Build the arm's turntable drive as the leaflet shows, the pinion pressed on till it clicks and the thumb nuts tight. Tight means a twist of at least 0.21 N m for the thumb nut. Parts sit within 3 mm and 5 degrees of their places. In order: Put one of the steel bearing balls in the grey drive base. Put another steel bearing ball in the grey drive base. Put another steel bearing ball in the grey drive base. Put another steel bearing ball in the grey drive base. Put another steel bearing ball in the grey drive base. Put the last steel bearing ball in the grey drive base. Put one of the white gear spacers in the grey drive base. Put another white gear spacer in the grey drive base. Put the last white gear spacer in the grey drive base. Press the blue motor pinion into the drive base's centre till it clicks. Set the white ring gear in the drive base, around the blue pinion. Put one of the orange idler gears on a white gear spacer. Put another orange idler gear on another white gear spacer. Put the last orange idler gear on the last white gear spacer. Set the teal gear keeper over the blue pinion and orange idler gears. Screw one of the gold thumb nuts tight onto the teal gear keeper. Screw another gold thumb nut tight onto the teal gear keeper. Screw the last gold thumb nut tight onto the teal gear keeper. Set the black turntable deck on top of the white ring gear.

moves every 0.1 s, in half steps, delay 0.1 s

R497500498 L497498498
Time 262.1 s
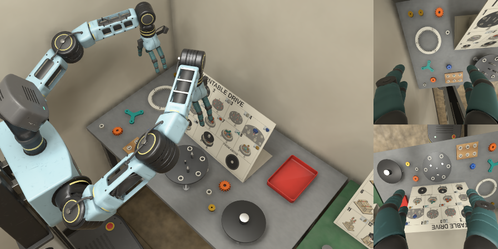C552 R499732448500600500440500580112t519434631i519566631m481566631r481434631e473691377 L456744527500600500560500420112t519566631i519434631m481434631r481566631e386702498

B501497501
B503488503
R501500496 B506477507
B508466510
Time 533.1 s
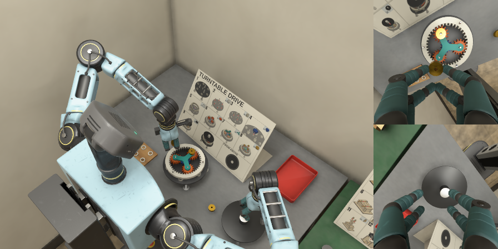C552 R550789375500600500400500498046t519469631i519531631m481531631r481469631e549721302 L474778444498600508529508405021t519518631i519481630m481494626r481506626e414694477

hold
hold
hold
hold
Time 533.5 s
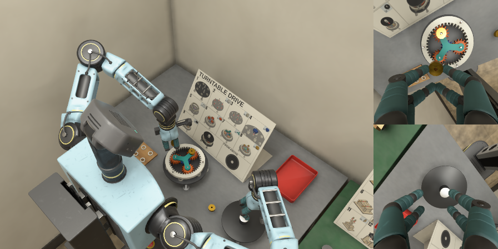C552 R550789377500600499400500498046t519469631i519531631m481531631r481469631e548722301 L474779445498600507529507405021t519518631i519481630m481494626r481506626e414694476

hold
hold
hold
hold
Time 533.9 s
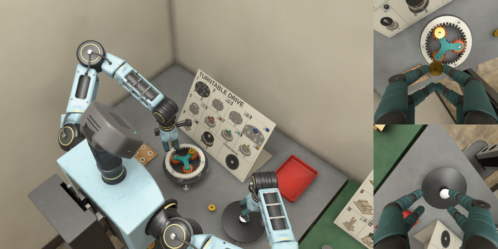C552 R550789376500600500400500498046t519469631i519531631m481531631r481469631e548722300 L474779444498600507529508405021t519518631i519481630m481494626r481506626e414694476

hold
hold
L497508498
L495522496
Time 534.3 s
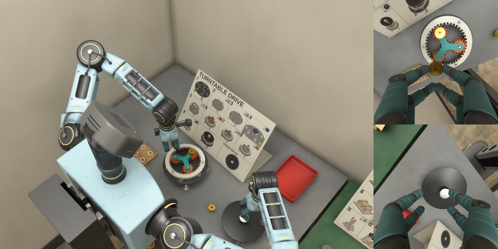C552 R550789376500600500400500498046t519469631i519531631m481531631r481469631e548722300 L474779444498600508529508405021t519518631i519481630m481494626r481506626e414694476

L495544493500502500500
L495560491
L493568489500504500500
L493562489
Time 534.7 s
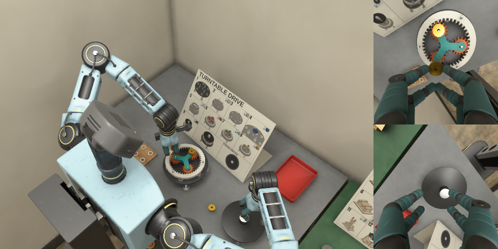C552 R550789376500600500400500498046t519469631i519531631m481531631r481469631e548722300 L473786443498600508528508404021t519518631i519481630m481494626r481506626e417696476

L493548492
L495532496
L497518498
hold
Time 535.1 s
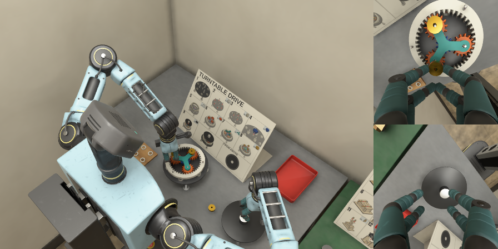C552 R550789376500600500400500498046t519469631i519531631m481531631r481469631e548722300 L473795442498600507527508404021t519518631i519481630m481494626r481506626e421701477

Li501522490
Li501522490
Li501522490
Li501522490
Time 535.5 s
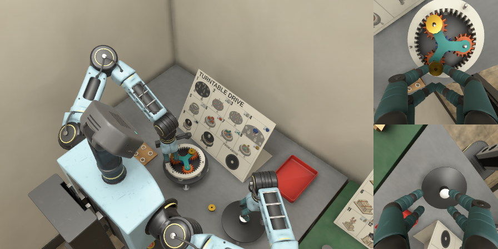C552 R550789376500600500400500498046t519469631i519531631m481531631r481469631e548722300 L473795442498600507527508404021t519518631i519482630m481494626r481506626e422701477

Lt499487495i501522490
Li501522490
Li501522490
Li501522491
Li501522491
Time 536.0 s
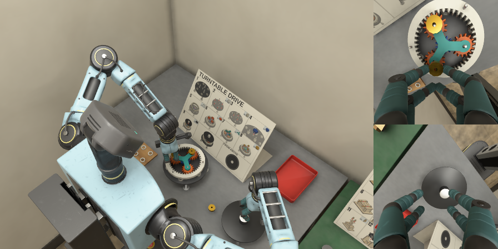C552 R550789376500600500400500498046t519469631i519531631m481531631r481469631e548722300 L473795442498600507527508404021t518519631i519482630m481494626r481506626e421701477

Li501522491
L499502504500500497500i501522491
L500508510499502494500i501522490e494500501
L500512513498502493500
L501512508
L499510504
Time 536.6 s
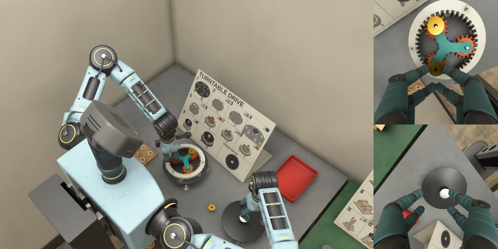C552 R550789376500600500400500498046t519469631i519531631m481531631r481469631e548722300 L473796443500600507526507404021t518519631i519482630m481494626r481506626e421701478

L499508502
L497508500
L498508499
hold
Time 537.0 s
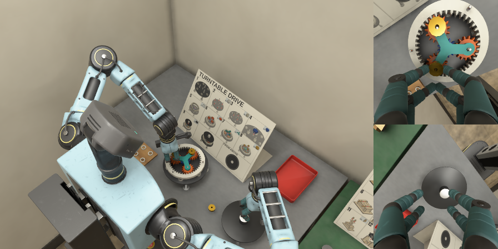C552 R550789376500600500400500498046t519469631i519531631m481531631r481469631e548722300 L474798444501600506526506404021t518519631i519482630m481494626r481506626e420702478

L497506500e499514504
L497504500e494514508
hold
hold
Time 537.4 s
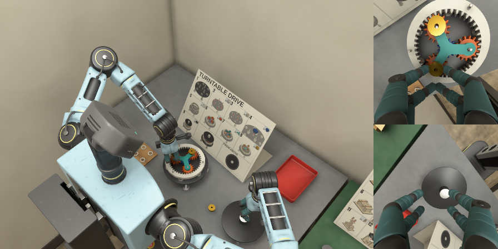C552 R550789376500600500400500498046t519469631i519531631m481531631r481469631e548722300 L474799444501600506526506404021t518519630i519482630m481494626r481506626e420703479

hold
L496502502500510500500
L496502505500524500500
L497502508500546500500
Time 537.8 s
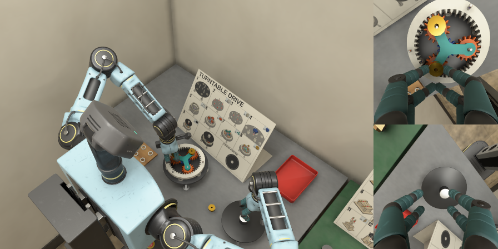C552 R550789376500600500400500498046t519469631i519531631m481531631r481469631e548722300 L474799444502600506525506403021t518519630i519482630m481494626r481506626e420704479

L497502510500570500500e484516508
L498502516500596500500e473524512
L501502518500620500500
L504502521502634501500
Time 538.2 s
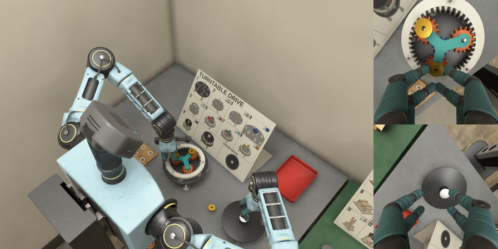C552 R550789376500600500400500498046t519469631i519531631m481531631r481469631e548722301 L473799445504600505490506401021t518519630i519482630m481494626r481506626e417706480

L510502520502640501500
L512502517502640501500e493506502
L516502515500640500500e503502500
L518502509500640500500
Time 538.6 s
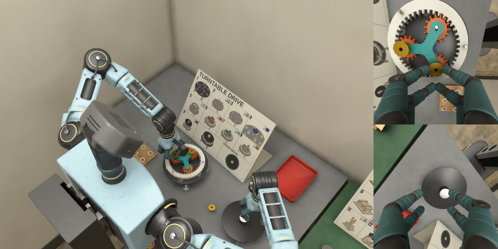C552 R550789376500600500400500498046t519469631i519531631m481531631r481469631e548722300 L475799448506600501422506437021t518519630i519482630m481494626r481506626e413708482

L521502506500642500500
L520502500500642500500
L521502496501642498500e523512500
L519500492501640498500e527512498
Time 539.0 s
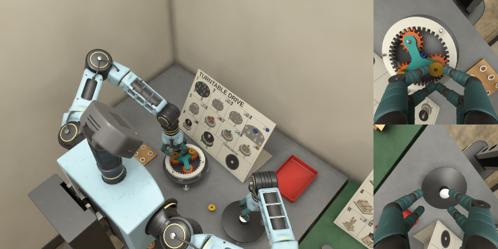C552 R550789376500600500400500498046t519469631i519531631m481531631r481469631e548722300 L479799449505600496401505514021t518519630i519482630m481494626r481506626e415710482

L517500488501640498500e531508496
L512502484500640500500e531510496
L510502480500642500500e532508495
L506502479500640500500e529510495
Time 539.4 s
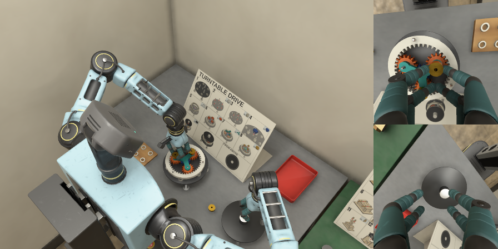C552 R550789376500600500400500498046t519469631i519531631m481531631r481469631e548721300 L482799447501600494443505582021t518518630i519482630m481494626r481506626e419711481

L502500478500640500500e527510495
L497500478500640500500e521504496
L492500478498640499500e519504495
L488500480498640499500e512504497
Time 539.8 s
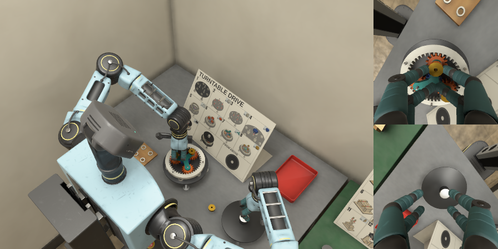C552 R550789376500600500400500498046t519469631i519531631m481531631r481469631e548722300 L483799443495600496531506595021t518518630i519482630m481494626r481506626e425712480

L484500482498640499500t501487496i499522491e510502497
L480500487500640500500i499522491e503498500
L477500490500640500500i499522491e501496498
L475502493500640500500i499522491e493498502
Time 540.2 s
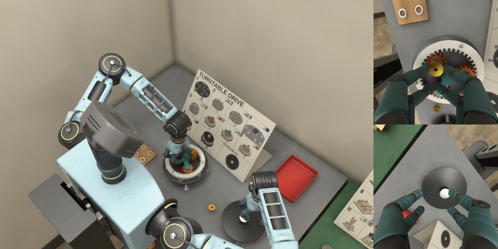C552 R550789376500600500400500498046t519469631i519531631m481531631r481469631e548722300 L480799441494600500591506542021t519518630i519482630m481494626r481506626e426712479

L476500499500640500500i499522491e486498505
L475500503500640500500i499522491e481498505
L478500506500622500500i499522491e482496504
L485500506500580500500i499522491
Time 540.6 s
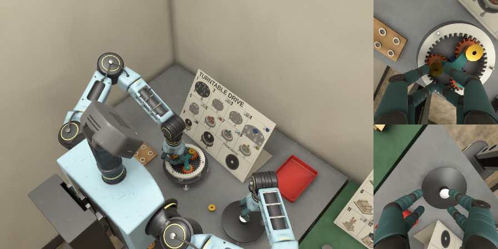C552 R550789376500600500400500498046t519469631i519531631m481531631r481469631e548722301 L476799440496600505592506462021t519519631i519482630m481494626r481506626e423712480

L492500504500540500500i499522491
Li499522491
Li499521491
Li499522490
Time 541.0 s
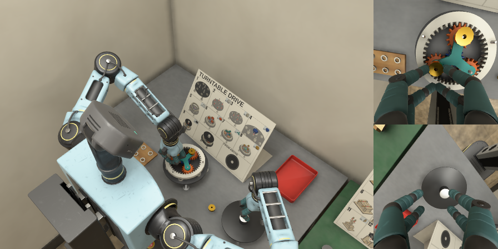C552 R550789376500600500400500498046t519469631i519531631m481531631r481469631e548722301 L475799441498600506580506440021t519519631i519482630m481494626r481506626e422711480

hold
L499500502500498500500t500493498i499511496m500504498r500496498
L500500500500494500500t500499500i500500501m500499500r500499500
L500502500500486500500t500502500i500498500m500498500r500502500
L501502498500474500500t500503500i500497500m500497500r500503500
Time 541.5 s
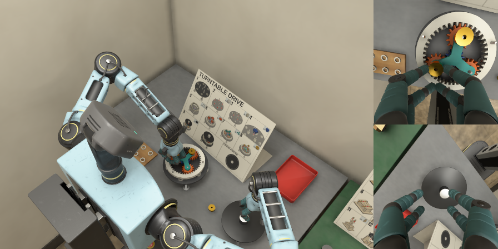C552 R550789376500600500400500498046t519469631i519531631m481531631r481469631e548722300 L475799441497600506581506441023t519520631i519480631m481493626r481506626e422711480

L505500497498450499500r500503500
L511498496497416498500
L515498497495390496500i500501500e506504499
L517500498497374495500t500499500e506504499
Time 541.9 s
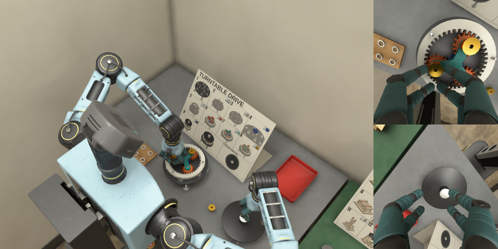C552 R550789376500600500400500498046t519469631i519531631m481531631r481469631e548722300 L477799441496600504596505471028t519522631i519478630m481491626r481509626e423712480

L516500502498370493500m500498501r500502501e499504502
L515500507499368492500i500499500m500493502r500507502e496502502
L514498511501368493500i500499500e497498500
L515498514499366494500m500495502
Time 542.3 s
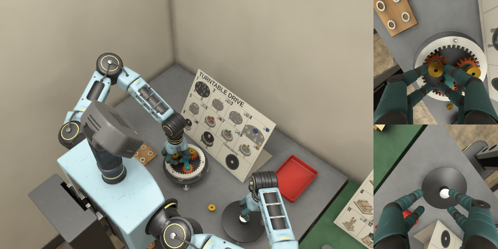C552 R550789376500600500400500498046t519469631i519531631m481531631r481469631e548722300 L480799441499600500589501545027t519522631i519479631m481487627r481513628e423713480

L512498514500366497500
L509500517500368500500t500501500m500496502r500504502e499500502
L504500518500368500500m500496502r500504502e497498500
L500500520500368500500e494496501
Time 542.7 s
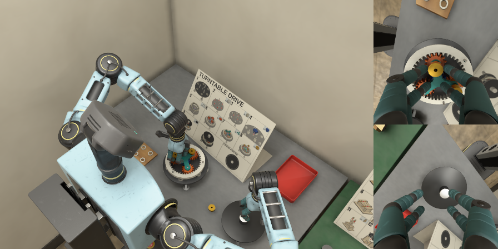C552 R550789376500600500400500498046t519469631i519531631m481531631r481469631e548722300 L482799443500600500531500595028t519522631i519478631m481483629r481518629e423713481

L495500519500368500500r500502501e490500503
L492498519500368500500t499500500m500498500r500502501e488496503
L488498519500368500500m500498500e485496503
L485498516500366500500r500502500e482496504
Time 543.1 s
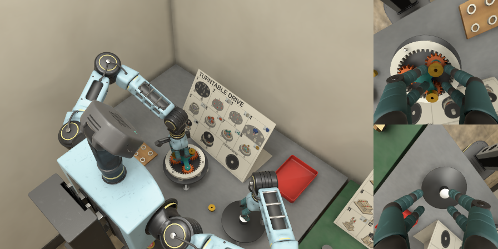C552 R550789376500600500400500498046t519469631i519531631m481531631r481469631e548722300 L482799447500600500455500590028t519522631i519478631m481480630r481520631e422712481

L482500514500366500500e482496504
L480500510500368500500m500499500r500501500e483496502
L479500507500368500500e483496502
L478500503500368500500e483498502
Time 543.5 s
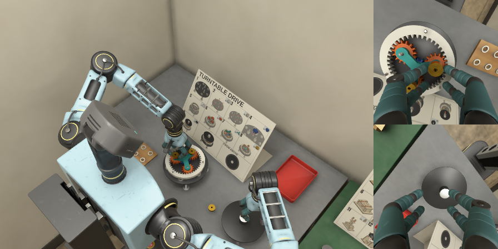C552 R550789376500600500400500498046t519469631i519531631m481531631r481469631e548722300 L480799449500600500405500532028t518522631i519478631m481478630r481522631e418711481

L477500497500368500500e486498502
L478498493500368500500i500499500r500501500e490494500
L480498490500366500500
L483498486500366500500
